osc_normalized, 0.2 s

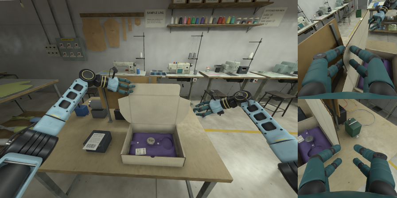R 679 -278 221, 45 65 -62, 82 -57 0, 27, tips 19 -22 131, 19 22 131, -19 22 131, -19 -22 131. L 684 135 363, 44 -82 -37, -90 -40 -18, 8, tips 19 13 131, 19 -12 131, -19 -12 131, -19 12 131. Base. Camera 146 4 581, 88 5 -48, 5 -100 0

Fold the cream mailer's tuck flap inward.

[0.000, 0.000, 0.000, 0.000, 0.000, 0.000, 0.50, 0.000, 0.000, 0.000, 0.000, 0.000, 0.000, 0.000, 0.000, 0.000, 0.000, 0.000, 0.000, 0.000, -0.005, 0.000, 0.000, 0.000, 0.000, 1.00, 0.000, -0.022, 0.001, 0.000, 0.013, -0.003, 0.000, 0.013, -0.003, 0.000, -0.018, -0.003, 0.000, 0.000, 0.000]
